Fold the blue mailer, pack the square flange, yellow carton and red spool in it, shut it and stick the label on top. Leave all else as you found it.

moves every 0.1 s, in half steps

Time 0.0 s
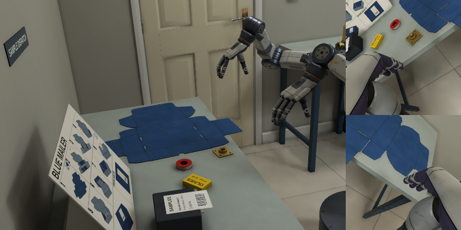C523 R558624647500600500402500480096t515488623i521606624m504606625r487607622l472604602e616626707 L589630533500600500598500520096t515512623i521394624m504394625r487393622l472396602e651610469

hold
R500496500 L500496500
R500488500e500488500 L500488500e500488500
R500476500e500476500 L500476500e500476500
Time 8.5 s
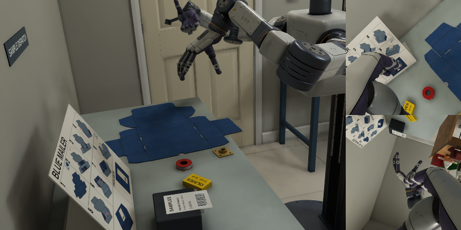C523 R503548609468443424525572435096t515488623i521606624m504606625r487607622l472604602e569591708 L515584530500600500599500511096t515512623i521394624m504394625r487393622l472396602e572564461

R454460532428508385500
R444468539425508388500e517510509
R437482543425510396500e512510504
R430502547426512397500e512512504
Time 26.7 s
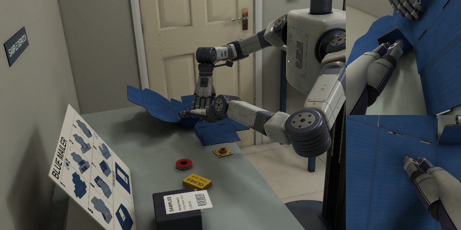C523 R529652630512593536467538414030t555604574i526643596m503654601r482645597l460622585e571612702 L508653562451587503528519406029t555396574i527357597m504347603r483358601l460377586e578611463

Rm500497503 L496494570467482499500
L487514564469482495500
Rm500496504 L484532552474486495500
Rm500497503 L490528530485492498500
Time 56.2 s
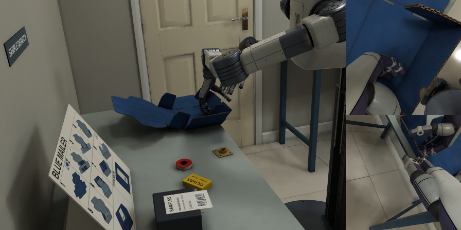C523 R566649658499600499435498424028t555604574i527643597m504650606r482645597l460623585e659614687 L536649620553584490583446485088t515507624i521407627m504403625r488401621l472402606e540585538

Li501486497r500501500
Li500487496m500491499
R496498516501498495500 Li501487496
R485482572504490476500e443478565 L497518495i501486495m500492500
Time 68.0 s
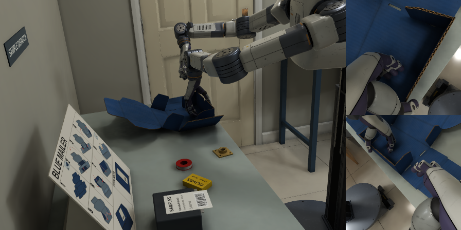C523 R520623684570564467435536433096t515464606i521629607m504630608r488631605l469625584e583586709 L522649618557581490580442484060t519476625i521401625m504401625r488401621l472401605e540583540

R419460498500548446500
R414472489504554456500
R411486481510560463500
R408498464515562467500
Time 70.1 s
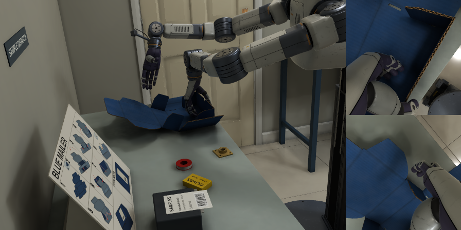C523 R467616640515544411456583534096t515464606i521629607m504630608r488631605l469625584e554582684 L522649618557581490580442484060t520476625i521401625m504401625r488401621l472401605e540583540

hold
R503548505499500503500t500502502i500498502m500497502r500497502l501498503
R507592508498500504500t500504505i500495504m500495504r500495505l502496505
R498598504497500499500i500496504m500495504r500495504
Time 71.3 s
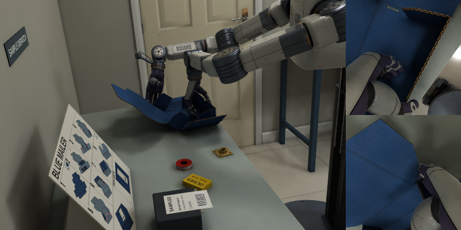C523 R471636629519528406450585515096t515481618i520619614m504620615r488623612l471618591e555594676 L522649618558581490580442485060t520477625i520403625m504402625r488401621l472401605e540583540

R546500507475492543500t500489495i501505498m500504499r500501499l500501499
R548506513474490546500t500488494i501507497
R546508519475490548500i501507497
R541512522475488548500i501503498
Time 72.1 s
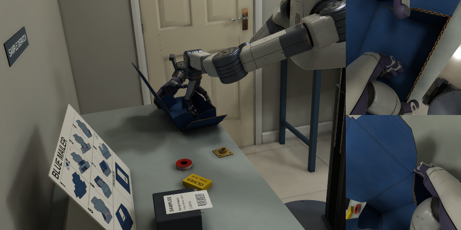C523 R489639636525512404408533480096t515469612i520628610m504624614r488625610l471621589e580614684 L522649618558581490580441485060t520477625i520403625m504402625r488401621l472401605e540583540

R529516520490486534500i501496503
R526516517492488526500
R522516513495490519500i501495503
R513518506494494518500
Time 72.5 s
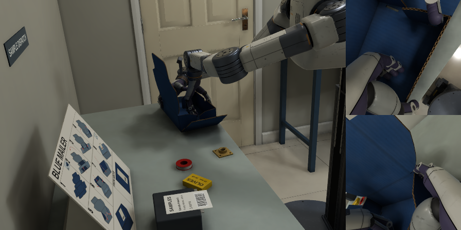C523 R494642639530512405405514472096t515469612i522626611m505625613r488626609l471621589e581616682 L522649618558581490580441485060t520477625i520403625m504402625r488401621l472401605e540583540

R505520501495496519500i500495503
R502520499494498520500m499499500
R500520500494500520500
R502518499497502514500t493500500
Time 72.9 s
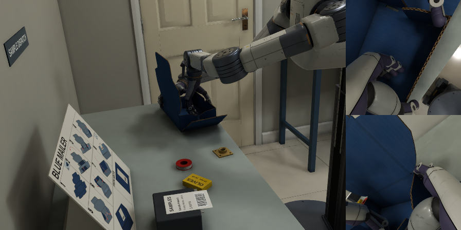C523 R494644639528511405404500471096t527468612i521624612m504624613r488626610l471621589e580618678 L522649618558581490580441485060t520478625i520403625m504402625r488401621l472401605e540583540

Rt490500500i501496502
Rt487500500i501496502m500501500
R501514497t485500500
Rt483500500
Rt481501500
Rt480501500
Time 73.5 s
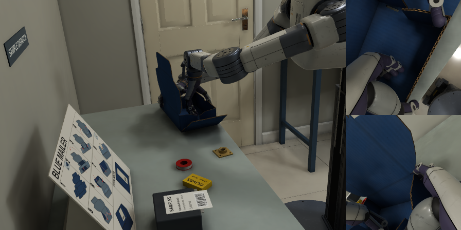C523 R494644639528512405404500472096t527468611i521623612m504625613r488626610l471621589e580618678 L522649618558581490580442485060t520478625i520403625m504402625r488401621l472401605e540583540

Rt478501499 L506520494t495504499i501505500m500505500r500505500l500504502
Rt477501499 L503502493i501513500m500512500r500513500l501510504
L503476493t496505499m500512500r500513500l501510503
Ri501498502 L503434489t498505500i500513500m500512500r500512500l501511502e486468485
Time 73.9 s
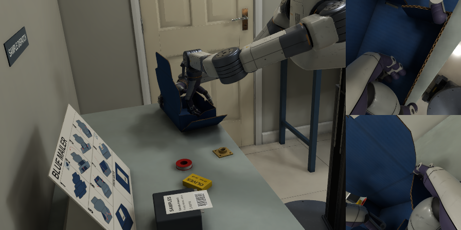C523 R494644639528512405404501472096t526468611i521623612m504625613r488626610l471621589e581618679 L523647617560579489578439485053t515481624i521414625m504412625r488412621l473410609e539583540

L505406478498500497500i500506500m500510500r500505500l500505500e481452469
Ri501498501 L513402459t500504500i500505500m500505500r500505500l500505500e482452450
L516410441500500500500t500498500m500501500r500504500l500504500
Rt479502500i501498501 L512428420504506514500t501484498i500509499m500502499
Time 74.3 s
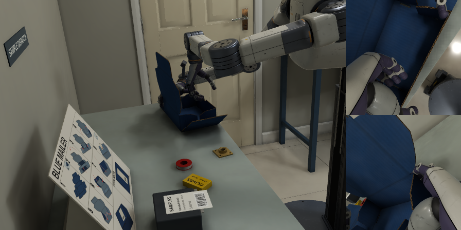C523 R494643639528512405404501472096t525468611i521623612m504625613r488626610l471621589e581618679 L526627608560579489578439486050t515485624i521421625m504420625r488420621l473418609e536573529

L504450406509514530500t500496500i500502500m500502500
L495466407514522543500t500503500i500499500
Rt478503500 L489478416518526550500
L487486424520528553500
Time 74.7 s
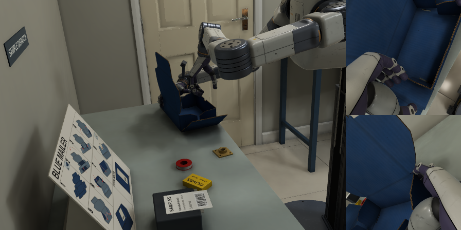C523 R494643639528512405404501472096t525468611i521624612m504625613r488626610l471621589e581618679 L524619589532594491589467469045t515482624i521423625m504422625r488421621l473419609e538569502

L487490424520530553500e555496371
L492492414521532550500
L501498401524532547500
L511518395521532534500
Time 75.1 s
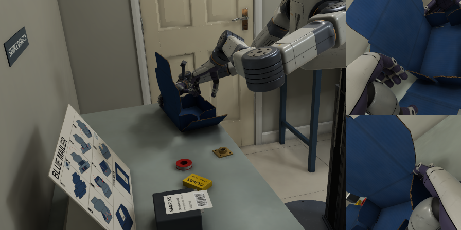C523 R494643639528512405404502472096t525468611i521624612m504625613r488626610l471621589e581618679 L521617571493600505584508446047t515484624i521422625m504422625r488421621l473419609e556570472

L521538396515530521500
L523556402511526514500
L522564412508522509500
Ri500498501 L514546445505514504500
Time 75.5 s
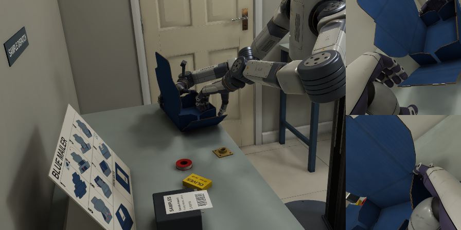C523 R494643639528512405404502472096t524468611i521624612m504625613r488626610l471621589e581618679 L526627550482597516569524432047t515484624i521422625m504422625r488421621l473419609e583569451

L502518480
Rt479504501
hold
hold
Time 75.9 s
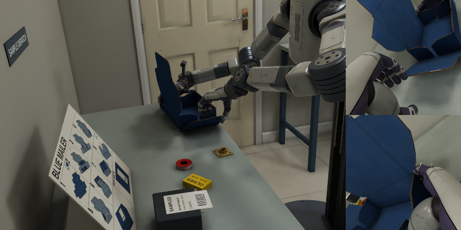C523 R494643639528512405404502472096t524468611i521624612m504625613r488626610l471621589e581618679 L527629547482597517568525431047t515484624i521422625m504422625r488421621l473419609e587568449

hold
L497538499508506505500
L497574499512514509500
Ri501498501 L496578505512516509500
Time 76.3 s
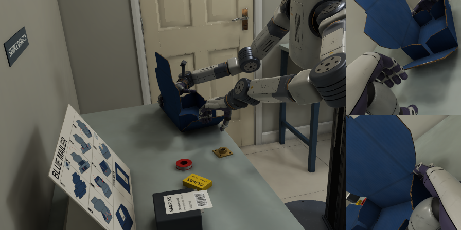C523 R494643639528512405404502472096t524468611i521624612m504625613r488626610l471621589e581618679 L527639547480595524562531428047t515484624i521422625m504422625r488421621l473419609e588571450

L489556521510514508500
L483522541510512508500e472526519
L480492559511512510500e465522523
Rt478504500 L477486570508516516500e465534528
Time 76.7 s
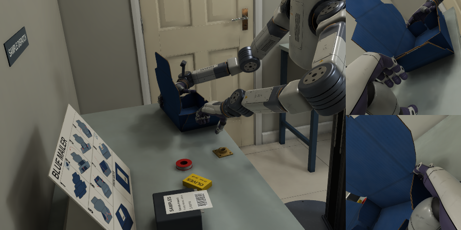C523 R494643639528512405404502472096t524468611i521624612m504625613r488626610l471621589e580618679 L523641557476591533552541425047t515484624i521422625m504422625r488421621l473419609e583578453

L476494576507522524500
L476498573508524533500
L478496567508526537500
L481484558515526533500
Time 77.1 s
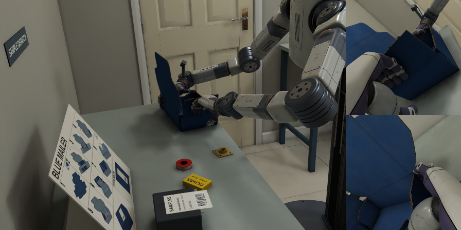C523 R494643639528512405404502472096t524468611i521624612m504625613r488626610l471621589e581618679 L519640572462581545526556421046t515484624i521422625m504423625r488421621l473419609e577589461

L481472549520526525500
Rt478503500 L477476547514522519500
L475488548505518516500
L477500547500510512500
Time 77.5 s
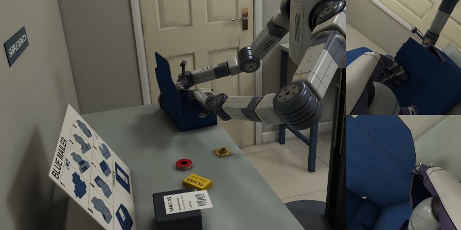C523 R494643639528512405404502472096t524468611i521624612m504625613r488626610l471621589e580618679 L514635583459571557505564424045t515484624i521425625m504423625r488421621l473419609e572592467

L478508544494504509500
L480516540486498504500i500496501
L482520539477494500500i500494501
Rt477502499 L483520534465488493500i500494501
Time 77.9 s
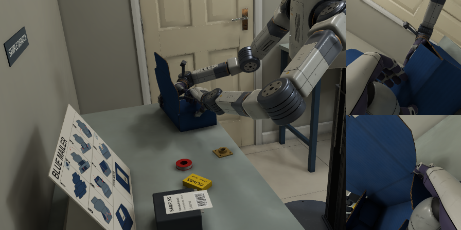C523 R494643639528512405404502472096t524468612i521624611m504625613r488626610l471621589e580618679 L511638590457576548505555417046t515484624i521423625m504422625r488421621l473419609e563591474

Ri501498502 L485520525457484486500i500495501
L487520517451482485500
L488524512451480485500
L487526510452482487500i500501500
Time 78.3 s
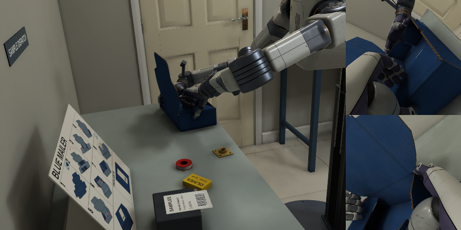C523 R494643639528511405404502472096t524468611i521625612m504625613r488626610l471621589e581618679 L509643593461591513521523405049t515484624i521419626m504422625r488421621l473419609e546573486

Ri501496503 L489530509455484487500t500500501i500502500e444428590
L490532506463486492500i500503500e458448586
L491532505469488495500e472472570
Ri501496502 L495522503480492498500i500503500e485486542
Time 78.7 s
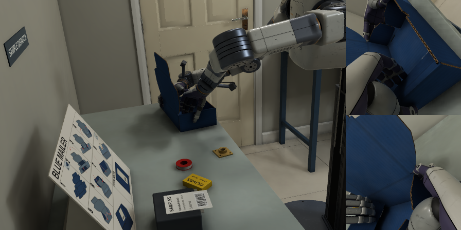C523 R494643639527511405404502473096t524468611i521625612m504625613r488626610l471621589e581618679 L507648593466593486531497405048t515484625i521421626m504422625r488421621l473419609e537562503

L497508502e494494518
Rt476502499i501496502 Li501502499e500500500
Li501502499
Ri502496502
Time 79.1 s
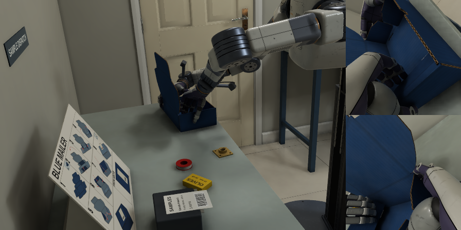C523 R494643639528511405404502472096t524468611i521624612m504625613r488626610l471621589e581618679 L507649593466593484532496405048t515484625i522421625m504422625r488421621l473419609e536561506

R503514498499496505500 L497504499t500494499i500501500m500505500r500505500l500505500
R495504499504494491500 L498506497497500507500i499500500
R481494504509492476500t476502498 L497508495496500512500t500499499m500505500r500505500l500505500
R469492530507492481500t479502498 L497508495495502515500t500495499i499503500m500501499r500503500l500503500
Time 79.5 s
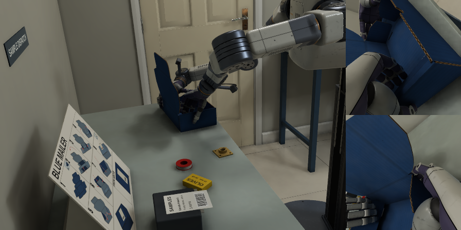C523 R492642640533512406406516469096t507469610i523621614m504625613r488625610l471621589e578615680 L507649592461590483532496405044t515482624i521421625m504426626r488427621l473425609e537563505

R464494557503498498500t488501499i499501500 L496510493495502515500t501484497i500509499m500504498
R468498564515502517500t491501499i499503499 L498510492495500515500t501490499i500506500m500502499
R477502554529506532500t508499501i499503498 L500508496497500514500t501494500i500505500m500502500r500502500l500502500
R487504536541510541500t515499502e537502541 L502504499498500508500t501496500i500506500m500502501r500503500l500503500
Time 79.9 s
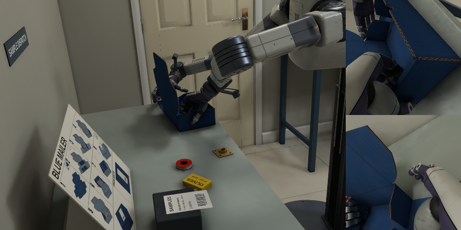C523 R486643653527530409404506474096t502469610i522624613m504625613r488625610l471621589e570608682 L506651591452585480531496405034t515475624i521424625m504428624r488429621l473427609e537567504

R495506519545512543500t516499502e564516548 Lt501494499i500508499m500503500r500503500
R499510505544514541500t509500501 L500502500t501492499i500508499m500504500r500503500l500503500
R498512497540516539500 Lt502490498i500509498m500504499r500503500
R498512492537516534500 Lt502488498l500502500
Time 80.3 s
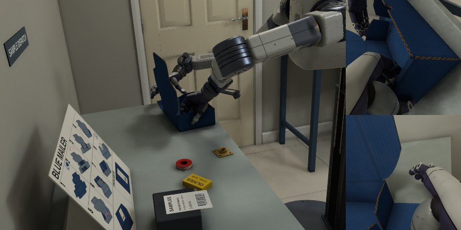C523 R484646654505562422403485482096t515469612i522624612m504625613r488625610l471621589e584612690 L506651590451585480532496405026t515472623i521429625m504432624r488433621l473430609e538567504

R498514492538514531500 Lt502488497i500508498m500504499r500502500l500502500
R496522493532512525500 Lt502489497i499508499m500504499r500502500l500502500
R496534493524510520500 Lt502489497i499508499m500505499r500502500l500502500
R499536494513506511500 Lt501491498r500502500l500502500
